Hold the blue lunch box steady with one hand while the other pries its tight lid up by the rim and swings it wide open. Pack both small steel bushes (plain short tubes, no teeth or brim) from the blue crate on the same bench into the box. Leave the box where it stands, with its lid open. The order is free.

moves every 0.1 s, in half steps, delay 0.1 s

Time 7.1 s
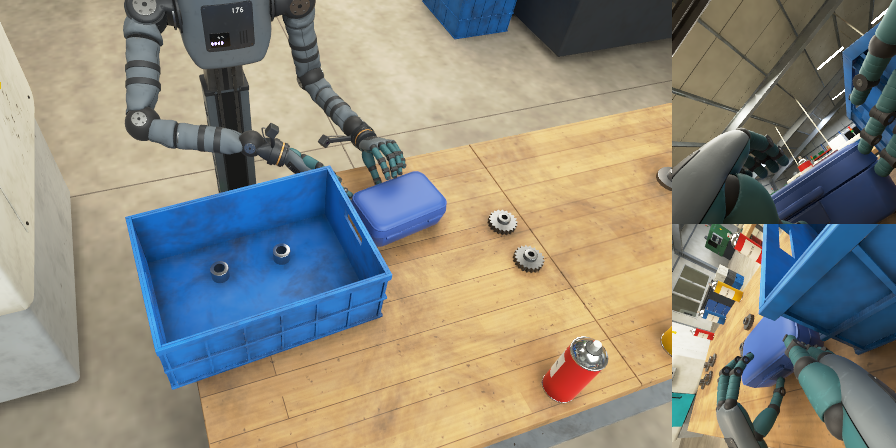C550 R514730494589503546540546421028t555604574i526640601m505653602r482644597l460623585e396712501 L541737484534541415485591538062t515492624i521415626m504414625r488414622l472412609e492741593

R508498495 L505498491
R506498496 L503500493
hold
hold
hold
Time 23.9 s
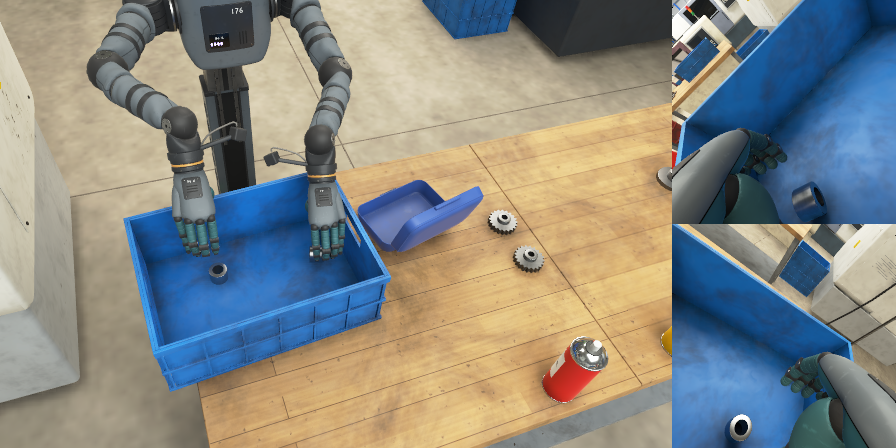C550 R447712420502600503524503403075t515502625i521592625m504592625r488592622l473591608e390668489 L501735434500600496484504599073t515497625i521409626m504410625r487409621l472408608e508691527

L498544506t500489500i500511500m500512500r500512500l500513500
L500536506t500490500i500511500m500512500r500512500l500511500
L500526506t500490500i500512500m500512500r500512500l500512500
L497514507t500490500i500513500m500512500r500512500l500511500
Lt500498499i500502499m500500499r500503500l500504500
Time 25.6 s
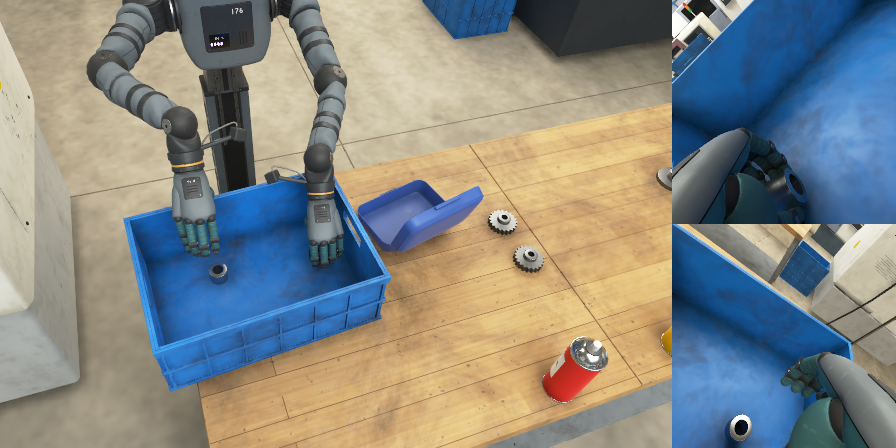C550 R447712420502600503524503403075t515502625i521592625m504592625r488592622l473591608e390668489 L500747434500600496484504599033t515478624i521431625m504430626r487436621l472434609e505696528

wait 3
R500514504 L499472508
R500532504501500503500 L499446508498500499500
R501546503503498503500 L500426506496500499500e518468498
R503552503503498503500 L500412506494500498500
R503556503503500503500 L500394506494500500500
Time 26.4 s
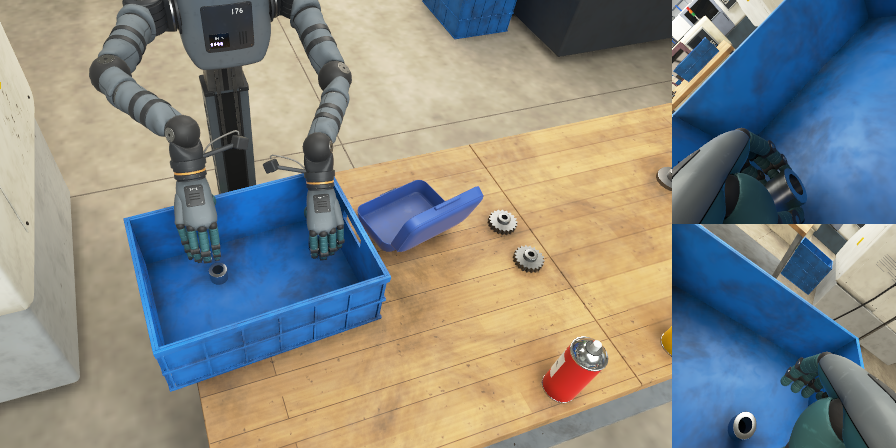C550 R447719420500600505525505403075t515502625i521592625m504592625r488592622l473591608e392671489 L500738435501600495484505599032t515478624i521431625m504430626r487436621l472434609e509693528

R501554503504500501500 L500384506494500500500m501510497
R501548503504500501500 L507380511494498500500
R500538504 L518380520496496500500
R500520504499498502500 L548402537498490499500
L575432552500486500500
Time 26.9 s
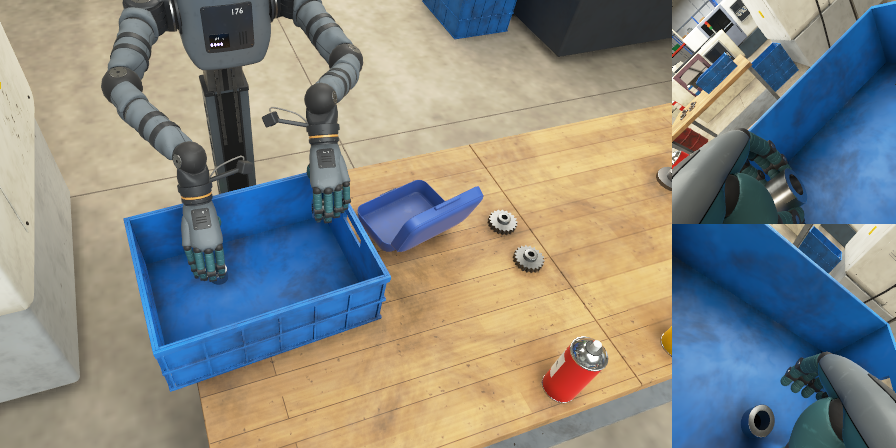C550 R448733420498600508525509404075t515502625i521592625m504592625r488592622l473591608e395678489 L502706436502599489483511598032t515478624i521431625m504430626r487436621l472434609e514680528

R502498507500500500500 L595472561504482501500e554488539
L601504566506480502500
L603526568507480503500
L596540564507482503500
R497498503 L585560558506484502500
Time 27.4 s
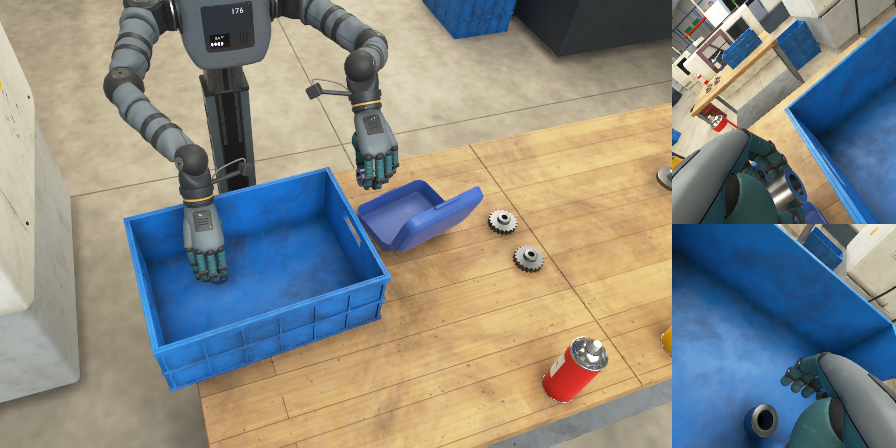C550 R448734420498600508526509404075t515502625i521592625m504592625r488592622l473591608e396678489 L527701452502600493466508594032t515478624i521431625m504431626r487436622l472434609e530679541

L571578550506486502500
L549598533504490501500
L525608518503494499500
L509606510e496540516
L499596504e492534505
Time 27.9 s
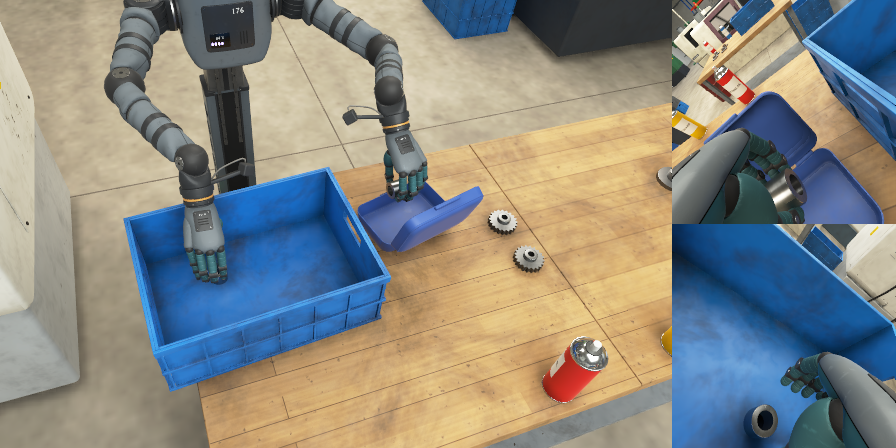C550 R448733420498600508525509404075t515502625i521592625m504592625r488592622l473591608e396678489 L545724463501600497456503590032t515478624i521431625m504431626r487436622l472434609e537691553

L497578503
R496498505 L497562503
L497544503
L497530503
L497512503
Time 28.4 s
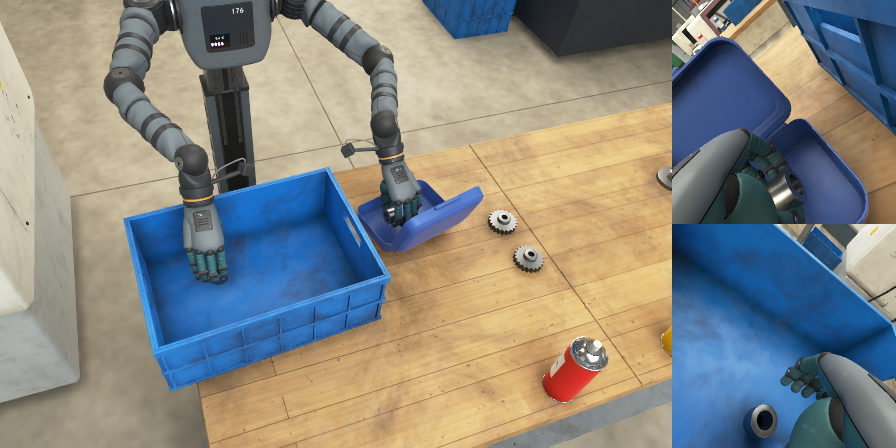C550 R448733420498600508525509404075t515502625i521592625m504592625r488592622l473591608e396678489 L545745463502600497456503590032t515478624i521431625m504431626r487436621l472434609e535698554

L497500501
hold
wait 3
R496500505 L496498500
R493500506 Li500513497m500510496
L496498500
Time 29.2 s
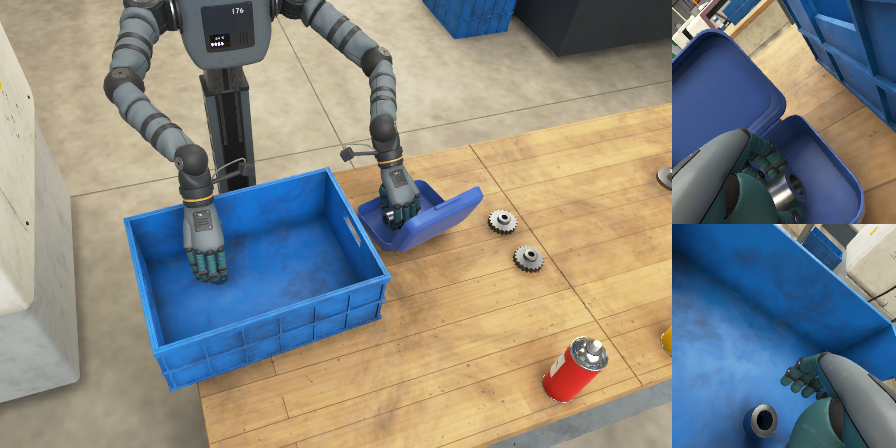C550 R448733420498600508525509404075t515502625i521592625m504592625r488592622l473591608e396678489 L545747463502600497456503590032t515478624i521431625m504431626r487436622l472434609e535699554

hold
hold
hold
R499518504t500503500i500496500m500495500r500495500l499495501 L497496501t500486497i500508498m500506498
R499538504t500508500i500490500m500490500r500490500l499490501 L497494501t500498500i500501500m500501500
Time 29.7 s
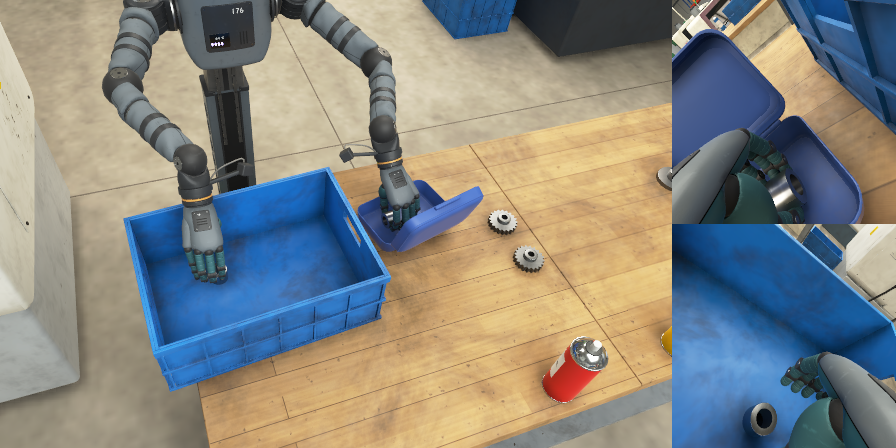C550 R448734420498600508525509404075t515502625i521591625m504592625r488592622l473591609e395678489 L545748462502600497456503590032t515478624i521431625m504431625r487436621l472434609e534699554

R498548506t500510500i500488500m500488500r500488500l500490500 L497492503t500501500i500499500m500499500r500499500l500499500
R499546504t500510500i500488500m500488500r500488500l500493499 L497490503t500501500i500499500m500499500r500498500l500498500
R499538504t500509500i500488500m500488500r500488500l500492499 L499476504t500501500i500498500m500498500r500497500l500497500
R498526506t500510500i500488500m500488500r500488500l500490500 L499460504t500501500i500498500m500498500r500497500l500497500
R496514505t500510500i500488500m500488500r500488500l500489500 L499444504t500506500i500492500m500493500r500490500l500490500
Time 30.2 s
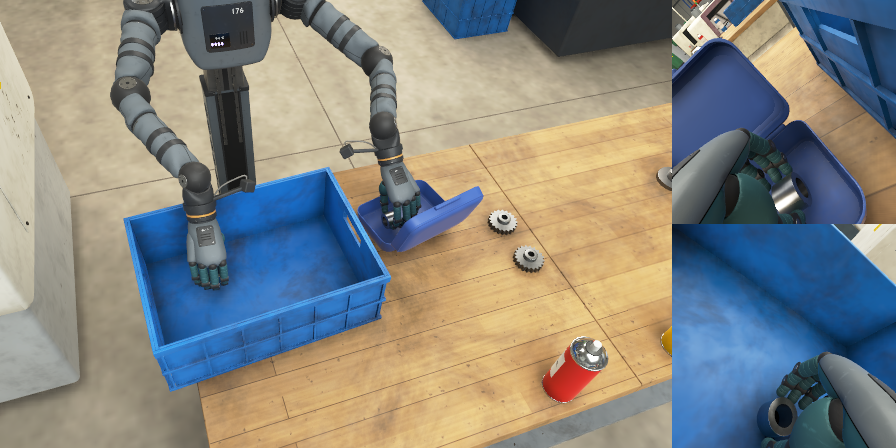C550 R448746420498600509525509404042t515516625i521573626m504573625r488573622l473574609e398684490 L545744462502600497456504590038t515481624i521428626m504428626r487433622l472432609e535698554

Rt500511500i500500499m500499500r500495500l500495500 L499428504t500511500i500488500m500488500r500482500l500483500
Rt500505499i500498499m501500499r500496500l500497500 L499412504t500515500i500484500m500484500r500484501l500482500
Rt501515496i499493498m501497498 L497400501i500487500m500487500r500485500l501487498
Rt502522493i499486496m501492497 L497402501r500490500e501452481
Rt502524493i499485496 L497408501r500494499l500495498
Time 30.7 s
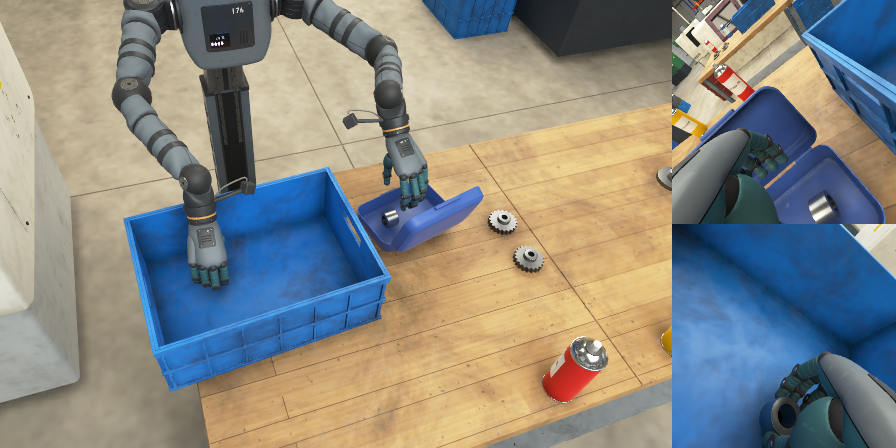C550 R448747420498600508525509404034t516521624i521569625m504570625r488564622l473566609e398685490 L545721462502600497456504590072t515497624i521409626m504410626r487411622l472410609e537690552

Rt501525493i499484496m500490498r500498500l500498500 L499422504t500501500
Rt501517496i499488498m500492499 L495440502l500498500
Rr500499500 L497466503
Rt501520495m500492498
Rt501523494i499486496
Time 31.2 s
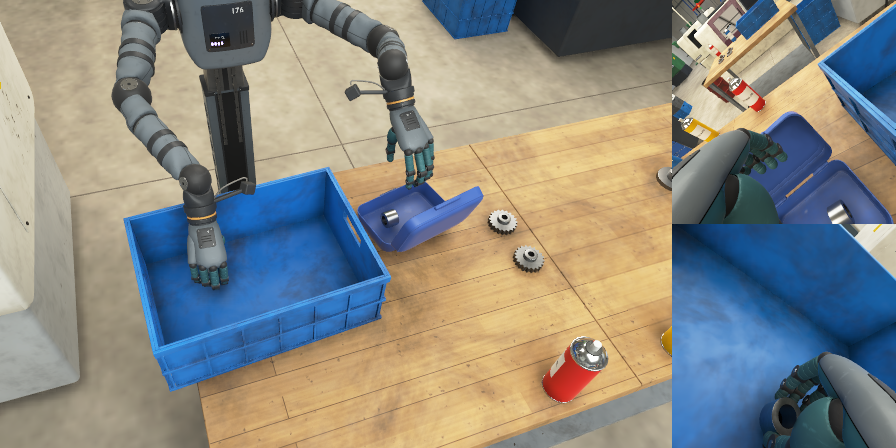C550 R448747420498600508525508404033t515521624i521568626m504569626r488562622l472564609e398685490 L545705463502600497456503590075t515498624i521408626m504408626r487408621l472406607e536681549

Rt502526493i499485496m501491497 L497500501
R496500505
R498498506
R502484507
R511472511500498500500t501522494i500487496m500492497
R532470518500494500500t501519496i500488497m500493498
R553478530501492498500t501517496i500489497
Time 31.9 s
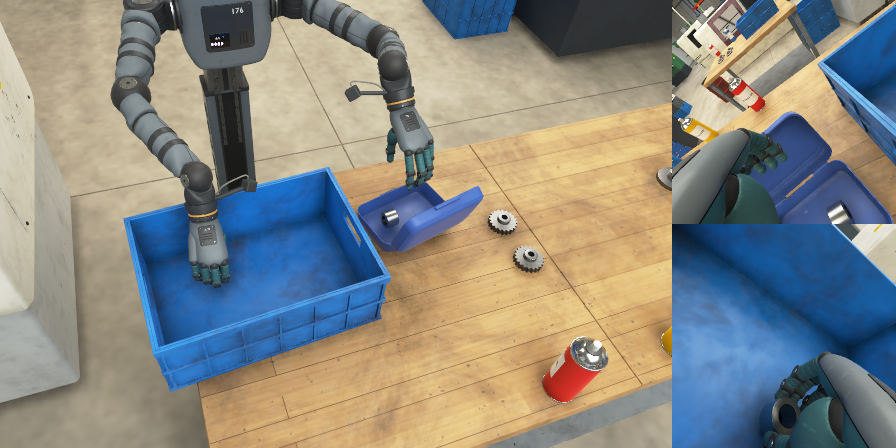C550 R449745420497600508526509404032t515521624i521568626m504569626r488562622l472564609e398683490 L545706462502600497456503590075t515498624i521408626m504408626r487408621l472406608e536681549

R569490539500490500500t501520495i499488496m501492497
R581496541500488500500t501523494i499487496m501491497
R586496543500486500500t502525493i499485496
R586496545500486500500
R576498541498488499500
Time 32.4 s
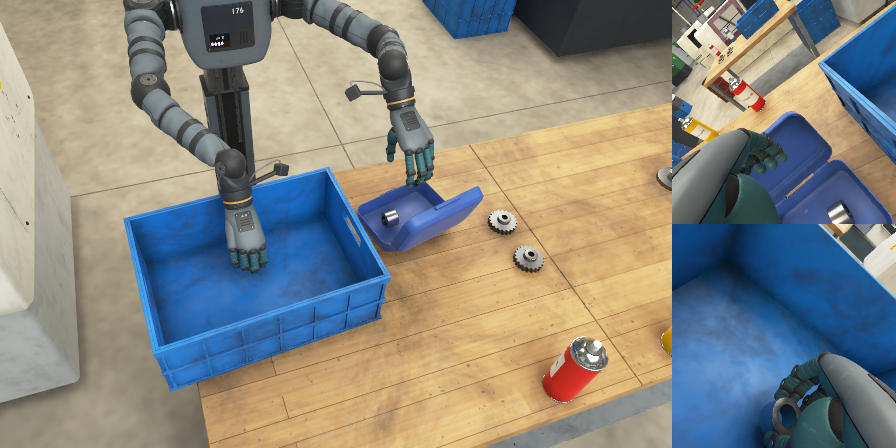C550 R469742429497600509536509407032t515521624i522568625m504569626r488562622l472564609e410682492 L545706462502600497456503590075t515498624i521408626m504408626r487408621l472406608e536681549

R565500537499490497500
R549506529501492498500
R535516522500494500500
R516520515498496499500
R500518511
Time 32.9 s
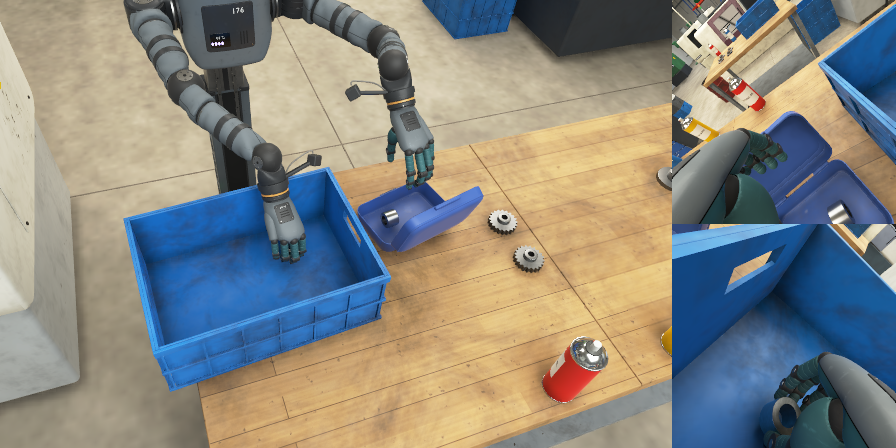C550 R486744436496600508544509411032t515522624i522568626m504569626r488562622l472564609e427684499 L545706463502600497456503590075t515498624i521408626m504408626r487408621l472406608e536681549

hold
R491500507500500500500
hold
hold
Rt502519496i499489497m500492498
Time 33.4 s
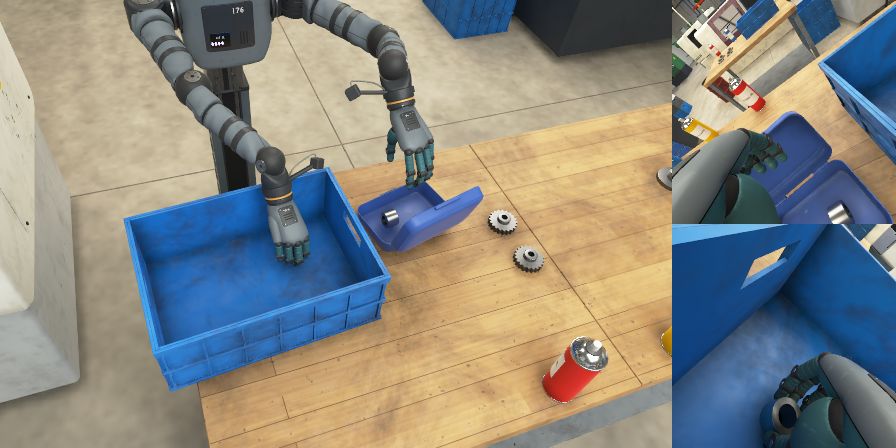C550 R488747437496600508545508411032t515522624i522568626m504569626r488562622l472564609e429685500 L545706463502600497456503590075t515498624i521408626m504408626r487408621l472406608e536681549

R493496506t501506499i500496499m500497499
R493494506t500499500i500501500m500501500l500501500
R493490508t500499500m500502500r500502500l500502500
R493474508499500497500t500499500i500502500m500502500r500503500l500503500
R493454508495500496500t500498500i500502500m500502500r500503500l500503500
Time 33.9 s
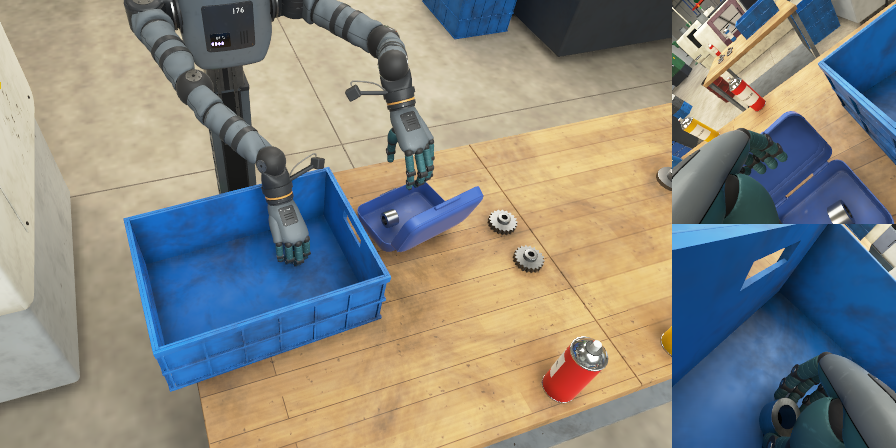C550 R488747437496600508545509411036t515519624i522569626m504571626r488562622l472565609e429685500 L545706462502600497456503590075t515498624i521408626m504408626r487408621l472406608e536681549

R491432507493500495500t500495500i500507500m500505500r500507500l500507500
R493412508494500493500t500491500i499511500m500510500r500513500l500516500
R493394506492500493500t500488500i499515500m500514500r500518500l499520500
R493380506490500492500t500488500i499514500m500514500r500515501l500517498 L493498502
R485372507491500490500i500509499m500509499r500514500l501509498 L471492491497506501500
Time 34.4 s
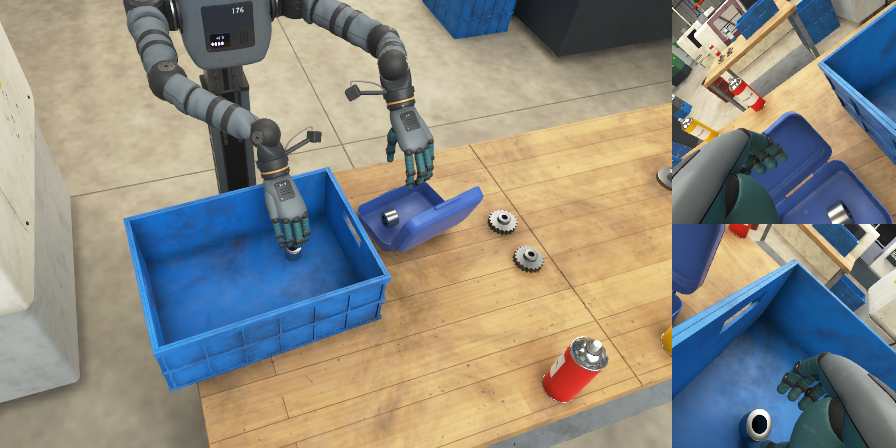C550 R488726437501600501545501411057t515510625i521582626m504582626r488578622l472583610e417675493 L545706462502600497456503590075t515498624i521408626m504408626r487408621l472406608e536681549

R471376510491500490500t500497500 L446486480497512501500
R437394513492500493500l500503499 L422482469498518499500
R408416517493502495500 L405480462498522499500
R384448518496502499500 L392476457496524499500
R375476521499502502500 L389474454496526500500
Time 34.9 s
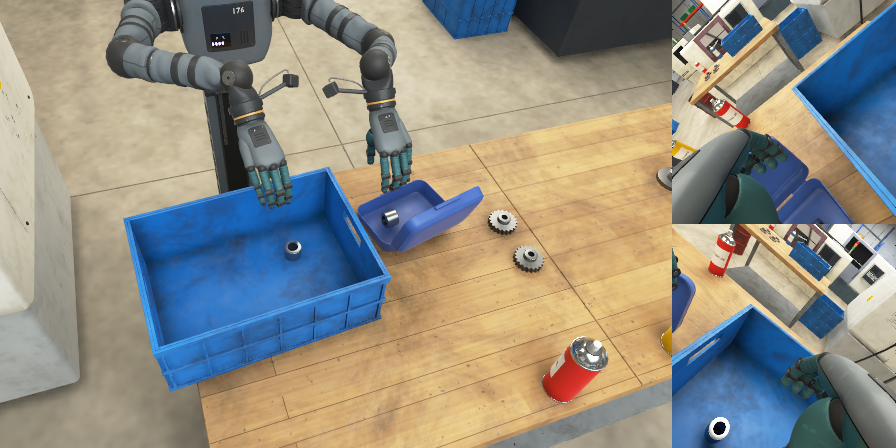C550 R476696440508599492544489411073t515503625i521591625m504591625r488591622l473592608e398660491 L529702456501600496467504594075t515498624i521408626m504408626r487408621l472406608e531681543

R370492522 L387480453497526501500e445478447
R370498522503502503500 L385488453497526501500
R368498521 L391516455499526502500
R370498522502502505500 L402548459501524503500
R372498522 L431582472504516501500
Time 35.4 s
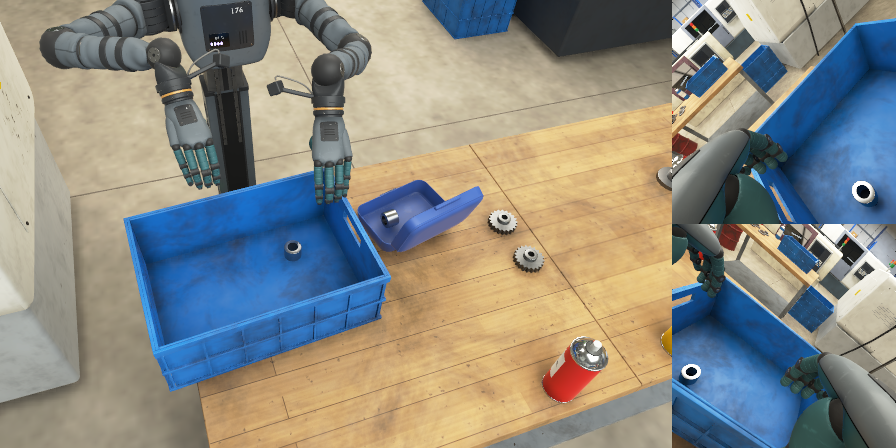C550 R441692445507599491542489410073t515503625i521591625m504591625r488591622l472593608e365661497 L498700442499600494492506600075t515498624i521408626m504408626r487408621l472406608e516677530

R376498522 L461606485506510502500
R390498521503502503500 L485606494506504502500
R406498518 L497596501506500500500
R429498514 L501576503504500501500
R447498510501500503500 L503556503502500501500
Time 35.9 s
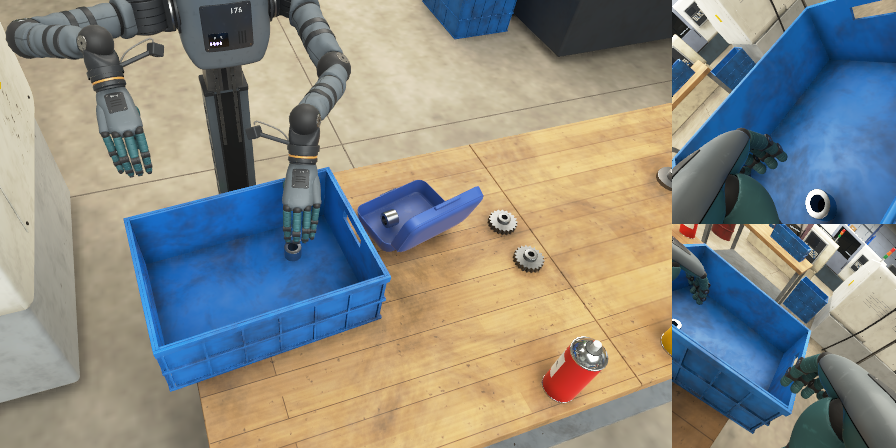C550 R409691451505600492541491409073t515503625i521591625m504591625r488591622l472593608e343666512 L487725437497600500501500600075t515498624i521408626m504408626r487408621l472406608e507687526

R472498507 L502528505
L502508505500500500500
R501500503
hold
hold
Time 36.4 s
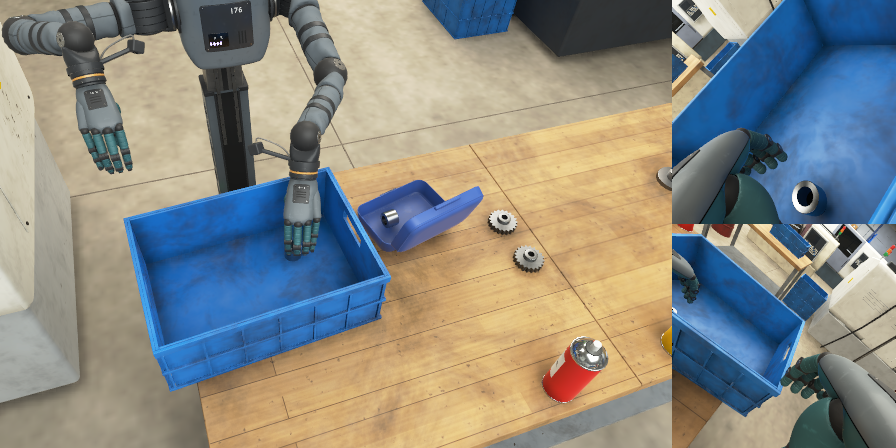C550 R401691452504600493541492409073t515503625i521591625m504591625r488591622l472593608e339668517 L487733437497600502501498600075t515498624i521408626m504408626r487408621l472406608e505691526

hold
R503498503
R504498501 L504500508
R504498501
L502500505
hold
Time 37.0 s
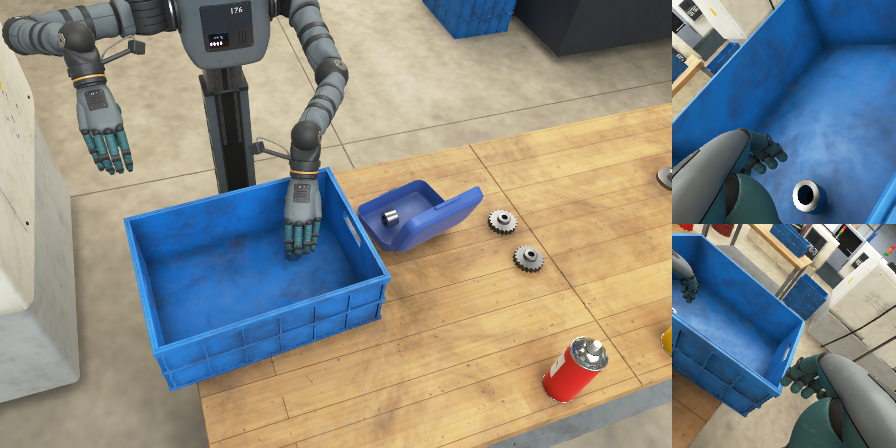C550 R401691452504600493541492409073t515503625i521591625m504591625r488591622l472593608e339667516 L488733438497600502501498600075t515498624i521408626m504408626r487408621l472406608e506691526

hold
L499518504t500494500i500504499m500505499r500506500l500505502
L499540504t500488500i500509499m500511499r500512500l500511502
L499548504t500488500i500511500m500512500r500513500l500512501
L497546503500500500500t500489500i500513500m500512500r500512500l500510500
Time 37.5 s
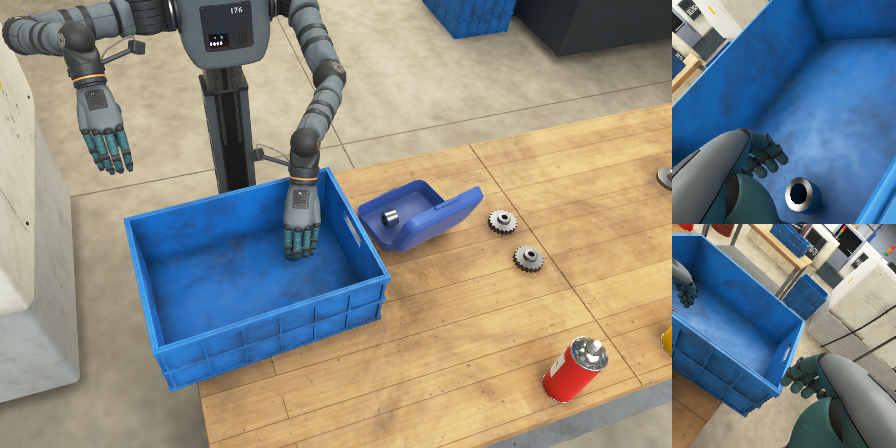C550 R401691452504600493541492409073t515503625i521591625m504591625r488591622l472593608e339667516 L487739437497600502501498600059t515490624i521415625m504416625r487416621l473416610e505693527

L497538503t500490500i500513500m500512500r500512500l500509499
L499528504t500491500i500512500m500512500r500512500l500511500
L500514504t500491500i500511500m500512500r500511500l500511500
L500504504500500500500t500499500i500501500m500500499r500503500l500504500
Lt501489498i500503499m501501499
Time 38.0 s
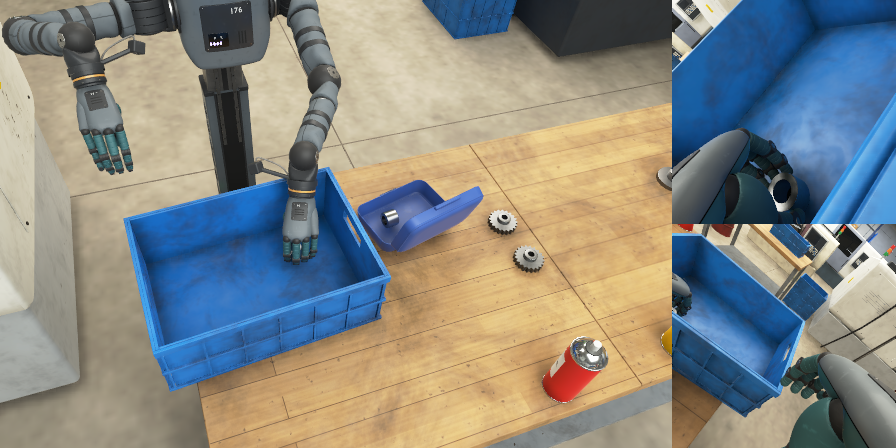C550 R401691452504600493541492409073t515503625i521591625m504591625r488591622l472593608e339667516 L487747437497600502501498600034t515480625i521431626m503431626r487435622l472432609e502696526

Lt501480495i499507498m501502498
Lt501478494i499509497m500505498
Lt501480495i499511497m500508498r500501500l500501500
Lt502479495i500513497m500509498r500503500l500504500
Lt501482496i500512498
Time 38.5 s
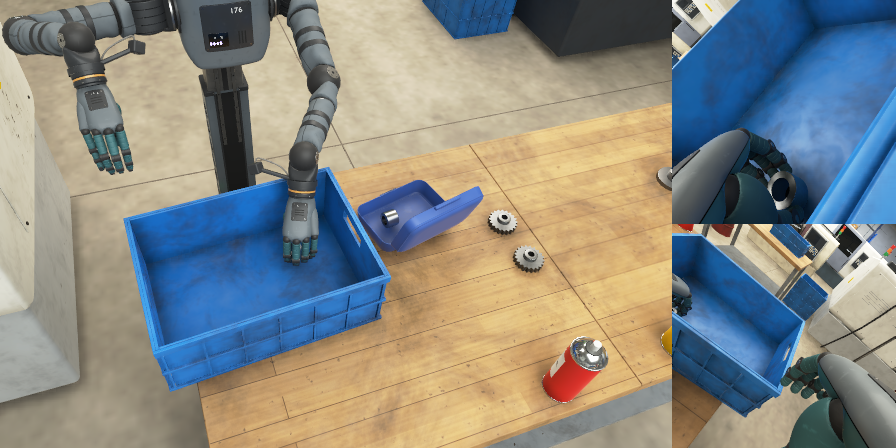C550 R401691452504600493541492409073t515503625i521591625m504591625r488591622l472593608e339667516 L487747437497600502501498600033t515477624i521430625m504429625r487434621l472432609e502696526

Lt502479494i499513497l500502500
Lt502478494i499513497
L502494507
L502474507t501481495i500511497
L500446504498500499500t501485497i499510498m501507498e511476498
L499416504494500500500t501484496e520464497
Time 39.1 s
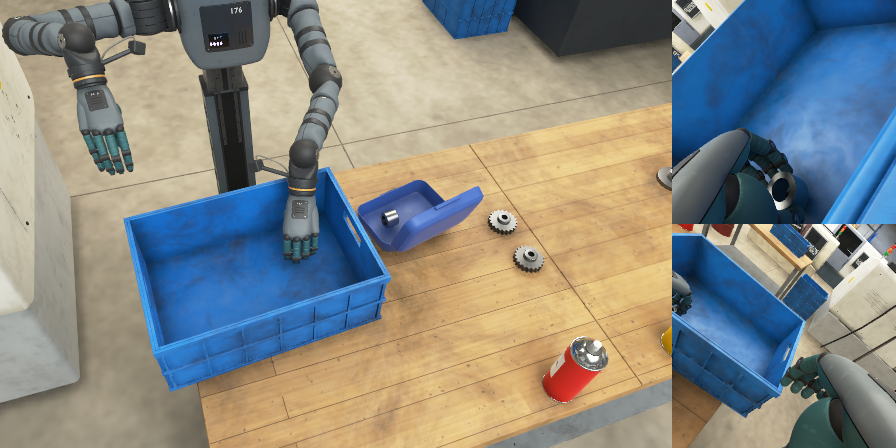C550 R402691451504600493541492409073t515503625i521591625m504591625r488591622l472593608e339667516 L487744437497600502501498600033t515477624i522430625m504430625r487436621l472435609e503696527

L500400506494500500500t501481495i499511497m501508498
L502384507494500500500t501479495i500513497m500509498
L504374506494500500500t502478494
L517370511494496500500m500509497
L537378522496490500500
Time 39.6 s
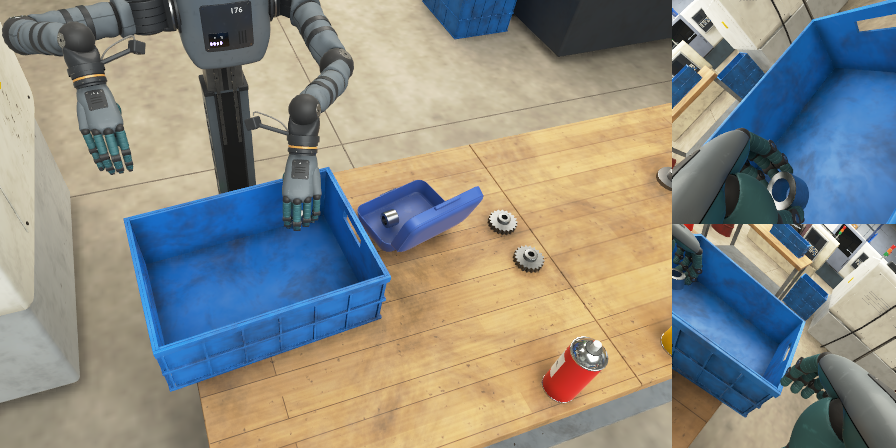C550 R401691452504600493541492409073t515503625i521591625m504591625r488591622l472593608e339667516 L487714437498600496500504600032t515477624i522430626m504430626r487436621l472435609e509684526

L571410539497480501500
L598446552499472502500
L615482558502466501500e563494543
L621508560506466502500
L620520562506466502500
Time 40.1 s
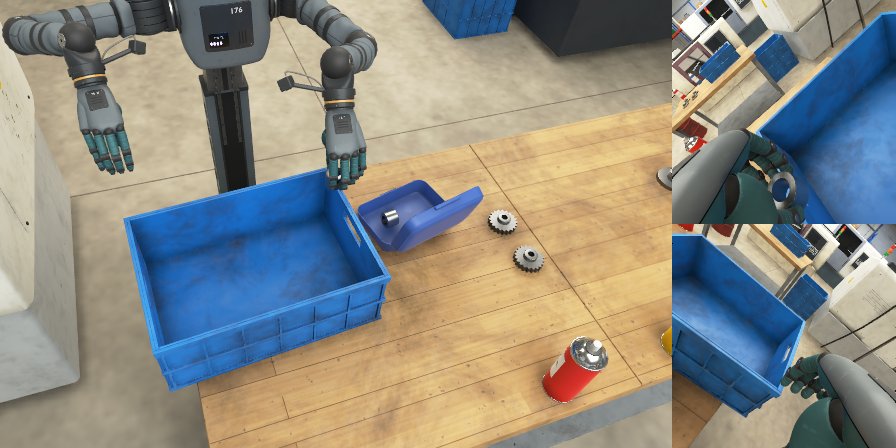C550 R402691452504600493541492409073t515503625i521591625m504591625r488591622l472593608e339667516 L511697449499600494476505597032t515477624i522430626m503430626r487436621l472435609e522677533

L616520561506466502500
L617520559506466502500
L617524559506466502500
L613540557504468501500
L602562553504470501500
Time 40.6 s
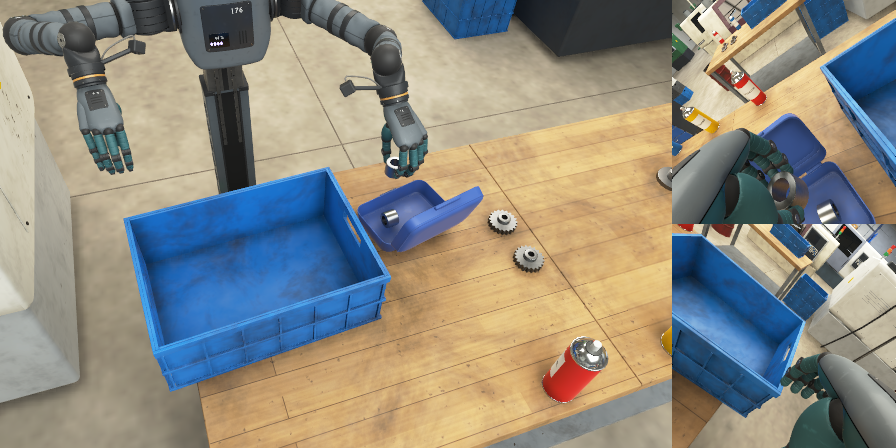C550 R402691452504600493541492409073t515503625i521591625m504591625r488591622l472593608e339668516 L544704464497600498446500584032t515477624i522430626m503430626r487436621l472435609e535680547

L575588539504478501500e515528533
L548608525502486501500
L522614515
L504608506
L499590504
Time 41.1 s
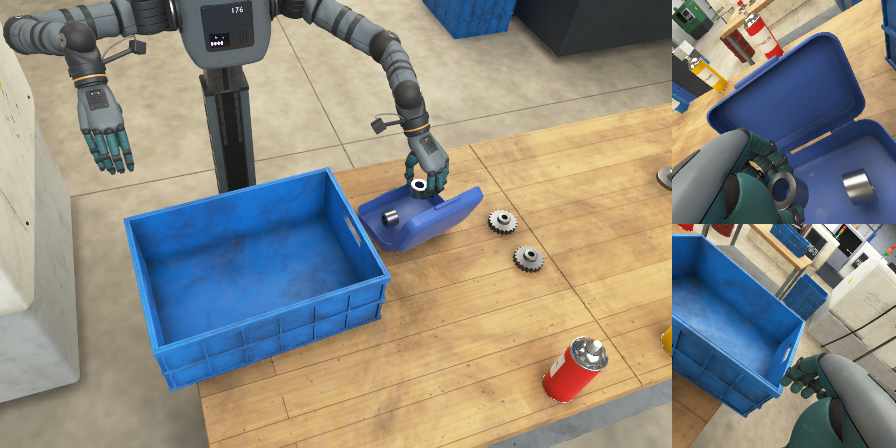C550 R402691452504600493541492409073t515503625i521591625m504591625r488591622l472593608e339667516 L559731472496600500435497576032t515477624i522430626m503430626r487436621l472435609e539690557

L497572503
L497550503
L497532501
L499516502
hold
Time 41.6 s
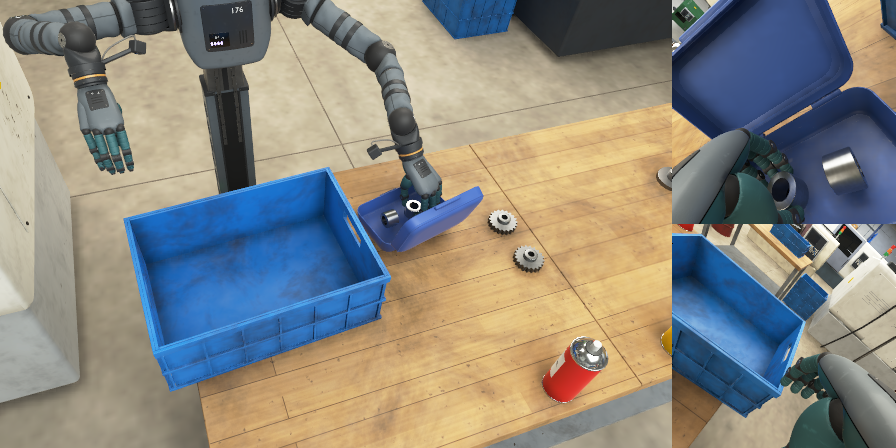C550 R402691452504600493541492409073t515503625i521591625m504591625r488591622l472593608e339667516 L559747471496600500435497576032t515477624i522430626m503430626r487436621l472435609e537697558

hold
Lt500489498i499507499m501505499
L499496504500498500500t500501500i500501500m500501500
Li500499500m500499500r500499500l500499500
L499492502t500501500i500498500m500498500r500498500l500498500
L499478502t500501500i500498500m500497500r500497500l500497500
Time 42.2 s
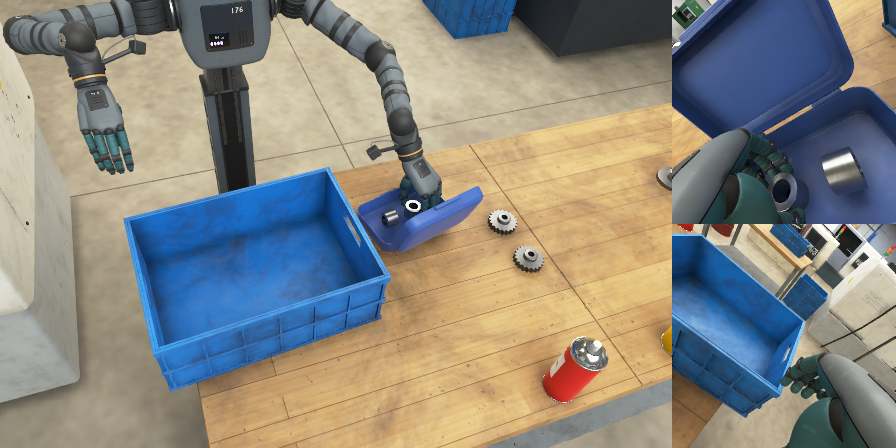C550 R402691452504600493541492409073t515503625i521591625m504591625r488591622l472593608e339667516 L559747472496600500434498575036t515480625i522429626m503429626r487436621l472434609e537698558

L499460502t500502500i500497500m500497500r500496500l500496500
L499444504t500507500i500492500m500493500r500489500l500487500
L499432504t500512500i499488500m500488500r500482500l499481500
L498420506t500515499i499485499m500485499r501484501l500480499e508464490
L494412511t500510499r500486500
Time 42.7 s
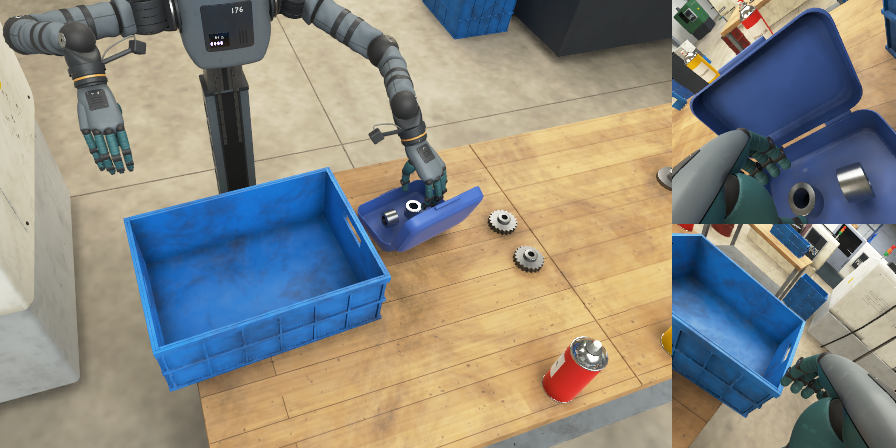C550 R402691452504600493541492409073t515503625i521591625m504591625r488591622l472593608e339667516 L559733472496600500434498575057t515489625i521418626m503417626r487419622l471416610e539693558

L486412520t500505500
L480418531i500498500
L474430540
L471444543
L474458540
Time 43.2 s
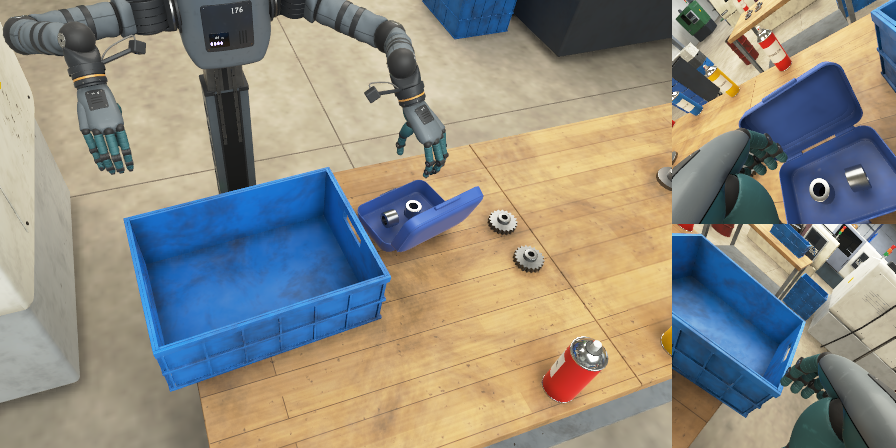C550 R402691452504600493541492409073t515503625i521591625m504591625r488591622l472593608e339668516 L554711479497600499434498575073t515497624i521409625m503409625r487409622l472408608e542685561

L481470533
L489484519
hold
hold
hold
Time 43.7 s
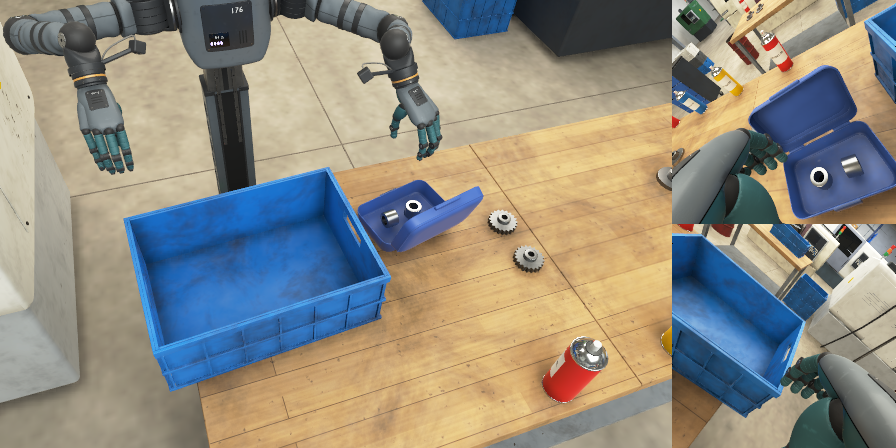C550 R402691452504600493541492409073t515503625i521591625m504591625r488591622l472593608e339668516 L551706484496600500434498575073t515497624i521409625m503409625r487409622l472408608e544683565

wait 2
L499500502
hold
L497502501
hold
L499500502
hold
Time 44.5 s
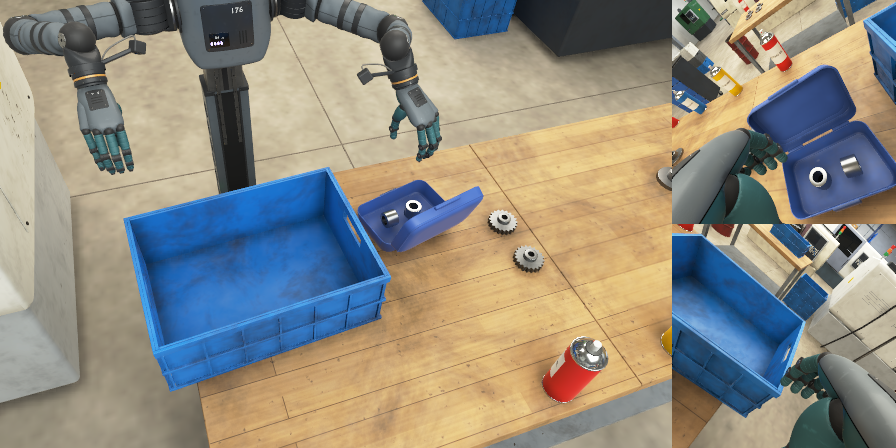C550 R402691452504600493541492409073t515503625i521591625m504591625r488591622l472593608e339668516 L550706484496600500434498575073t515497624i521409625m503409625r487409622l472408608e544683565

hold
hold
hold
hold
hold
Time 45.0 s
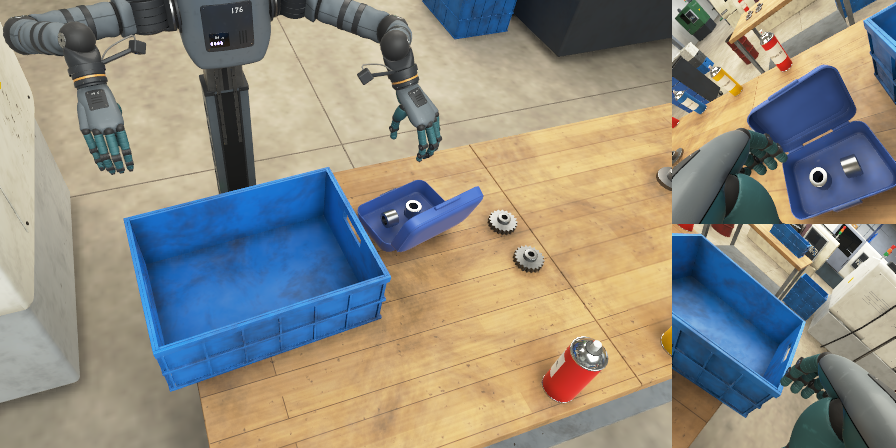C550 R402691452504600493541492409073t515503625i521591625m504591625r488591622l472593608e339668516 L551706484496600500434498575073t515497624i521409625m503409625r487409622l472408608e544683565

hold
hold
hold
hold
hold
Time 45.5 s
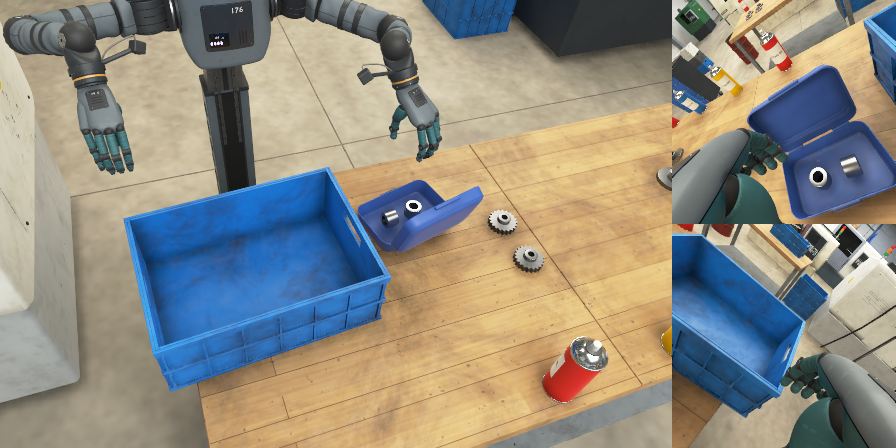C550 R402691452504600493541492409073t515503625i521591625m504591625r488591622l472593608e339668516 L551706484496600500434498575073t515497624i521409625m503409625r487409622l472408608e544683565

done
